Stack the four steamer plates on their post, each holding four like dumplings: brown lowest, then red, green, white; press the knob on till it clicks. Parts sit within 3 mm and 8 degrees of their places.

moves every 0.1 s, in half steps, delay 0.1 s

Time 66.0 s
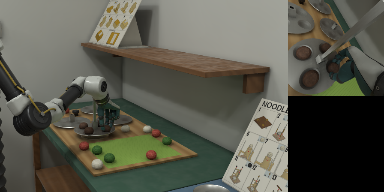C512 R465614637500600500540500592032t515520625i523566626m506568625r490540564l479540558e410581551

R498494500
R498492500
R498490502
hold
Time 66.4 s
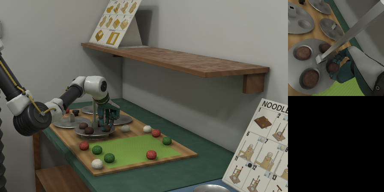C512 R465614637500600500540500592032t515520625i523566626m506568625r490540564l479540558e411581550

hold
hold
R496498504
R496500506
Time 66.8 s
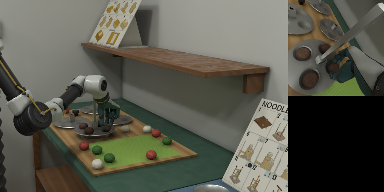C512 R465613637500600500540500592032t515521625i523566626m506568625r490540564l479540558e411581551

R496500506
hold
hold
hold
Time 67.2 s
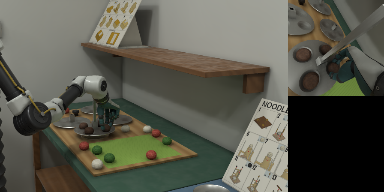C512 R464614638500600500540500592032t515521625i523566626m506568625r490540564l479540558e410581552

Rt500502500i500499500
Rt500499500i500501500
R498496500t500498500i500502500m500502500
R498490500t500495500i500504500m500505500
R498472500i500509500m500506500r500500501
R500454506500502502500t500499500i500507500l500500501
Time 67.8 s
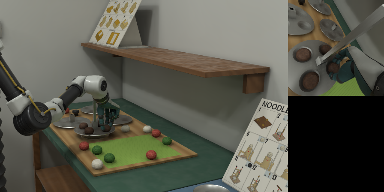C512 R464613638500600500540500592036t515518625i523568626m507570625r490540564l479540558e410581552

R510444533503508508500t500501500r500500501
R518444565505516514500t500502500r500500501
R516458593507522518500l500499501
R509472610507526520500
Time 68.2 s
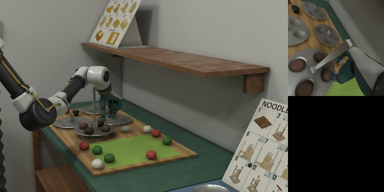C512 R467603645495600502546500589043t515517625i524575626m507575625r490540565l479540559e414579561

R500484614507528518500
R494488615509528517500
R491498611513528515500
R495508611517530515500
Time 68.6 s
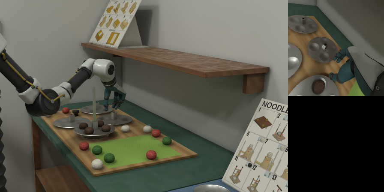C512 R468600668482598510561503579042t515518625i524575626m507575625r490540566l478539559e411574586

R503524602519530517500
R508534590521528515500
R509534570521522511500
R507528550519518509500
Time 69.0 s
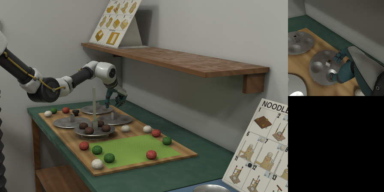C512 R469604690474593526576502565042t515518625i524575626m507575625r490540566l478539559e408566602

R506514524
R500504506506504500500
hold
hold
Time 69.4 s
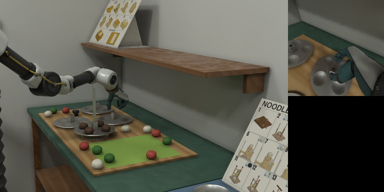C512 R470608698473589536580500559042t515518625i524575626m507575625r490540566l478539559e408562606

hold
hold
R498520500t500506500i500493500m500496501
R496540498
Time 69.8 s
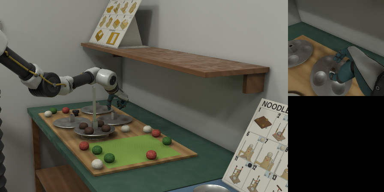C512 R470608698474589537581499559042t515518625i524575626m507574625r490540566l478539559e408563606

R496542498t500506500i500493500m500495500
R498528498500500500500t500505500i500493500m500494500
R498512500t500505500i500493500m500494500
Rt500506500i500493500m500494500
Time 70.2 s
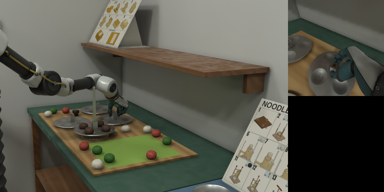C512 R470617697473589537580500559026t515526625i524565626m507567626r490540566l478539559e408561607

R496496498t500506499i500493499m500494499
Rt500501499i500498499m500494499
Rm500495500
Rt501513497i499492498m499496498r500500499l501500499
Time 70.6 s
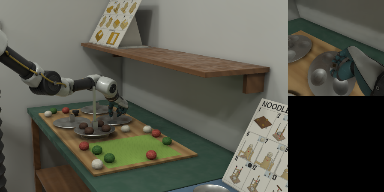C512 R470617697473589537581500559019t515528625i524561626m507561625r490540566l478539559e408561607

Rt503526492i498487496m499492496r500500497l501501498
Rt504534486i497484494m499488493l501500497
Rt504532487i497483494r500500497l501500497
R498492498i497483493m499487493r500500497
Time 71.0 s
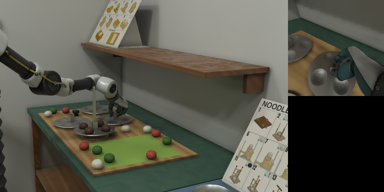C512 R470617697473589537580500559015t515530624i524560626m506561625r490540563l479539557e408561607

R498474498r500500497l500500498
R498452498r500500497l500500498
R495432492500502500500
R493424480t504532487m500487494r500501497l500501498
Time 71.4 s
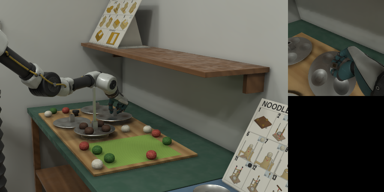C512 R470611697473589537581500559015t514530624i524560626m505561625r490540560l479539554e408562606

R490418471500502500500
R488412463500504500500
R487406455500504500500t505532487r500501499l500501499
R485404449500504500500
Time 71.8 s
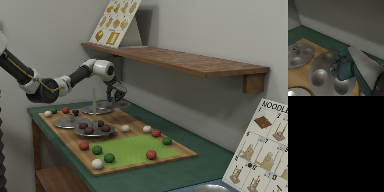C512 R468595691474589537582500557015t514530624i524560626m506561625r490541557l479540552e407568601

R482402447500504500500
R482404447500506500500r499501499l500501499
R482406445500506502500
R480408441500506502500
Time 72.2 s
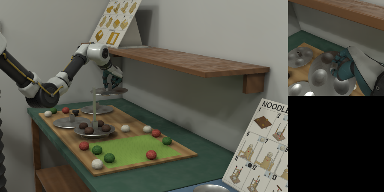C512 R465576680476589539585499553015t514530624i524560626m506561625r490542556l478542551e408571595

R480412435500504500500
R479418429500504500500
R476440417500506502500
R474464408500508502500
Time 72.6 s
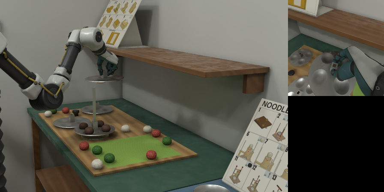C512 R461559667478589540587499550015t514530624i524559626m506561625r490542556l478542551e413571589

R469490400498508500500
R467504400498506500500
R470514416498504500500
R476512439498504502500
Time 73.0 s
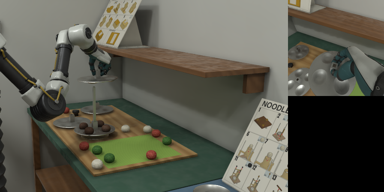C512 R455558647480589541589499545015t514530624i524559626m506561625r490542556l478542551e420574568

R484506469
R491500491
R496498502500498500500
hold
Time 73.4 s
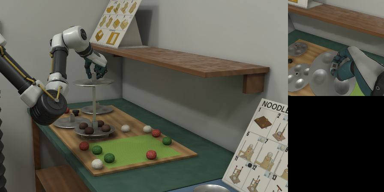C512 R452560640480589541590500544015t514530624i524559626m506561625r490542556l478542551e424572552

hold
R498496500500502500500t506532487i497483493r500501500
R500500502500506502500
R500506504500510504500
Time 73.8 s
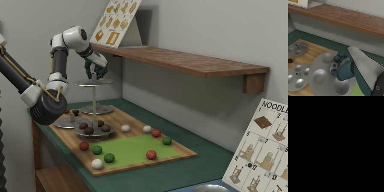C512 R452560641480589541590500543015t514530624i525559626m506561625r490542556l478542551e424571551

R498508504500508504500
R498508502
R498508500
R498508500
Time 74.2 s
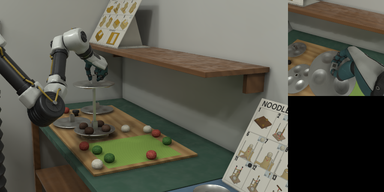C512 R453562641480588542592502539015t514530624i525559626m506561625r490543556l478542551e422573553

R498508502
R496508502
R496508500
hold
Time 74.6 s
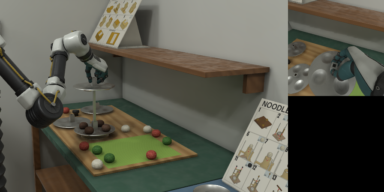C512 R453565641480588542592502539015t515530624i525559626m506561625r490543556l478542551e420575553

hold
hold
hold
R496496502
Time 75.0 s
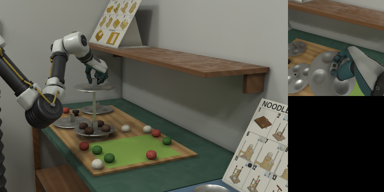C512 R453565641480588542592502539015t515530624i525559626m506561625r490543556l478542551e420575552

R496496504
Rt507532487i495482493
hold
hold
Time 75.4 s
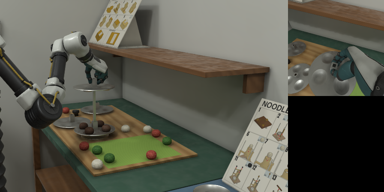C512 R453565641480588542592502540015t515530624i523560626m506561625r490543556l478542551e419575553

R496504500502500500500
R496514500504500500500
R498530498
R498542500t504532486
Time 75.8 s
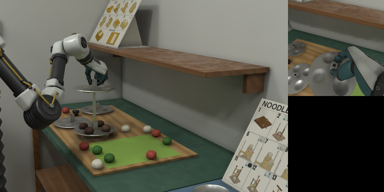C512 R453567641480588544592501540015t516530624i522560626m506560625r490543556l478542551e419575551

R498548502
R498550502
R498548502
R498548502
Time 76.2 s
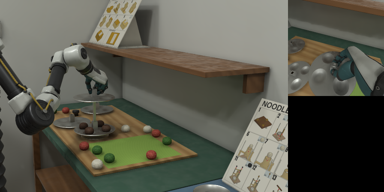C512 R452578641480588544592502540015t515530624i522560626m506560625r490543556l478542551e414579547

R498546502
R498548502
R498548502
R498548502
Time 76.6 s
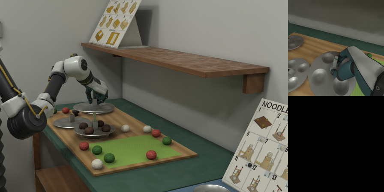C512 R452588641480588544592502540015t515530624i522560626m506560625r490543556l478542551e408582546

R498546500
R498544502
R498532502
R498520502
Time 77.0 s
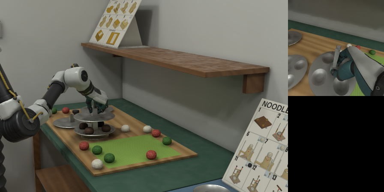C512 R452598641480588544592502540015t514530624i522560626m506560625r490543556l478542551e402585545

hold
hold
hold
R498498502t502517495i500491497m500494498
R498500502t500499500i500499500m500499500
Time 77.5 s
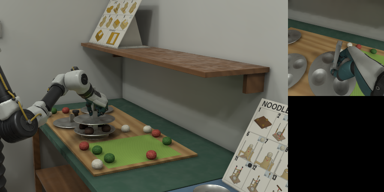C512 R452600641480588544592502540015t514530624i522560626m506560625r490543556l478542551e401585545

Rt500498500i499502500m500502500
R498496498t500497500i499504500m500504500
R505478484t501492500i500512500m500511500r500499502l500499501
R518460465500502500500t501483499i500518499m500519500r500499504l501497503
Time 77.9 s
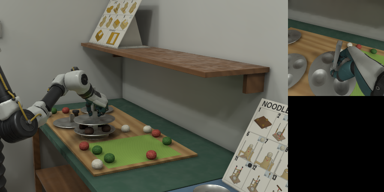C512 R452600641480588544592501540021t514527625i522562626m506563625r490543556l478542551e401585544

R534462446494508498500t501487500i501515499m500514500l500499504
R550476437488516495500t500494500r500499506l500499503
R562496434484524493500r500499505l500501504
R570510433482530493500r500499505
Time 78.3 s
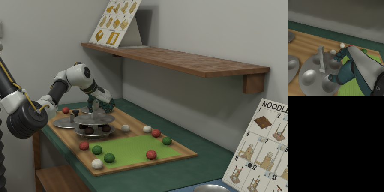C512 R459594631484590541594502534052t515513624i523580625m506580625r490541561l478540555e413575531

R572520433480532495500i501500500r500500502
R574522433480532495500r500500501l500500501
R574524431480532495500
R573522429480532497500m501500500
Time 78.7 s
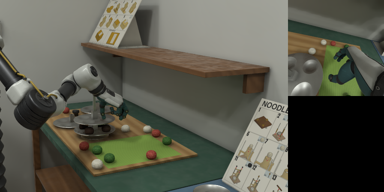C512 R475598616495595531599502512052t515513625i524580625m506580625r490540565l478541558e421565523

R573522427480532497500l501499501
R573520427480530499500
R571520427480530501500
R571518425482532501500l500499501
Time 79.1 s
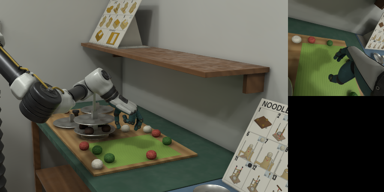C512 R490604600501598518599501490052t515513625i524580625m507580625r490540566l479540559e426559522

R569520423482532501500
R565518424482530501500
R556514434486524503500
R543508447490520503500
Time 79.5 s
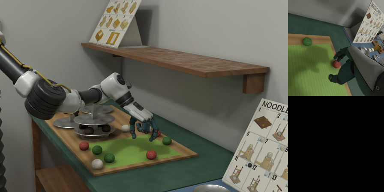C512 R505608583501600505595501468052t515513625i524580625m507580625r490540566l478539560e429558525

R524502470494512500500
hold
hold
hold
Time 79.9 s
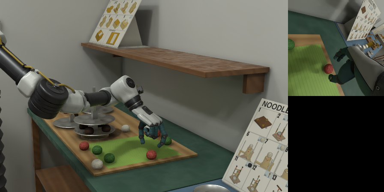C512 R511610576500600500591500459052t515513625i524580625m507580625r490540566l478539560e430558527

R498524500t500505500i500495500m500495500
R498548500
R496550500t500505500i500495500m500495500
R498530502t500504500i500495500m500495500
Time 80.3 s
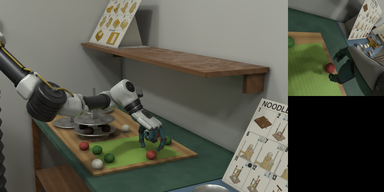C512 R511615575500600500591500459045t515517625i524577625m507576625r490540566l478539560e427562530

R498514500t500504500i500495500m500495500
Rt500504500i500495500m500495500
R498498500t500505500i500495500m500495500
Rt500500499i500495500m499500500
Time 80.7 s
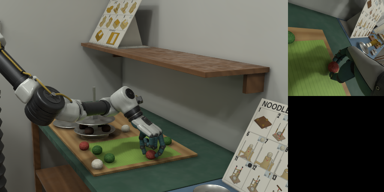C512 R511620576500600500591500459035t515521625i524571625m507571625r490540566l478539560e426565532

Rt500502500i499500500m500499500
Rt501506499i499499500m500497499l501501499
Rt501509499i500498499r500500497l501501497
R498492500t501506499
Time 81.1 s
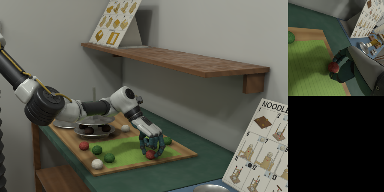C512 R511620576500600500591500459033t515521625i523569626m506569625r490540566l479539559e426565532

R498476500t500506499r500500497l500500497
R494454504498498500500m500497499r500500497l500500498
R476442524498496500500l500501498
R453440545498494500500r500501498
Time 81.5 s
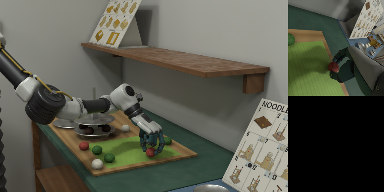C512 R510616576500600500592500460031t515523624i524569625m507569625r490540562l479540556e427563530

R432452563498490498500l500501499
R421462571498488498500t500506499i499497500m499496499r500501498l500500499
R415472572498486500500t501507499l500500499
R415472572498486500500r500501498l500500498
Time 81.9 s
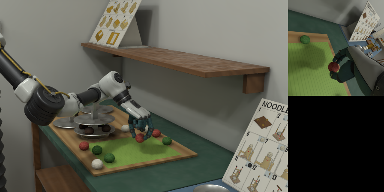C512 R499606587501600499594498465031t515523624i524568625m506569625r490541560l478541554e425566532

R414474570500486500500t500508499i500497499m500496499
R414474570500488502500i500496499
R412474568500488502500
R410474568500486500500
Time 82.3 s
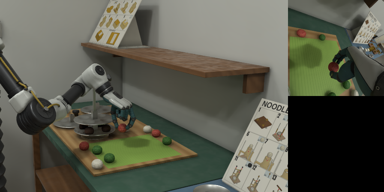C512 R481601602501600498597498475029t515524625i524568625m506568625r490542558l478541552e414578544

R412474566502486500500
R412472566502486502500
R412470566502486502500
R412472562500486502500
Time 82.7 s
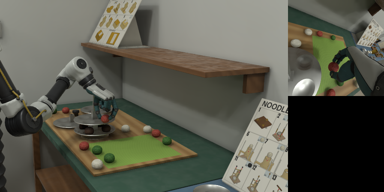C512 R464596616501600499599499484029t515524625i524567625m506568625r490542558l478541552e398587563

R425476553500488502500
R443480542500492502500
R468488524
R486494507500498500500
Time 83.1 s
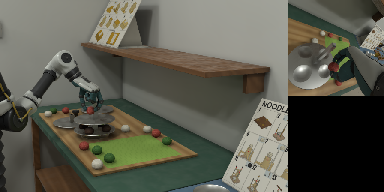C512 R449591628500600500600500492028t515524625i524567625m506568625r490542558l478541552e382588580

hold
hold
hold
hold
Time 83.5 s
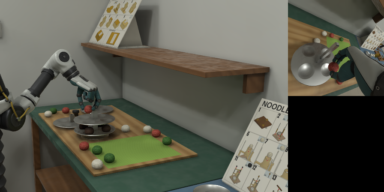C512 R447591629500600500600500493028t515524625i524567625m506568625r490542558l478541552e380588581

R498530500502500500500
R498560502
R498558500
R498536500
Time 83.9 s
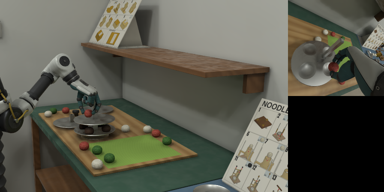C512 R447597629500600500600500493028t515524625i524567625m506568625r490542558l478541552e378589578

R498514500
R498504500
hold
hold
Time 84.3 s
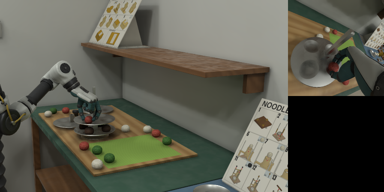C512 R447602629500600500600500493028t515524625i524567625m506568625r490542558l478541552e377590576

hold
hold
hold
R500496498
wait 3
Rt500503500i500499500m500498500
Rt500499500i500499500m500499500
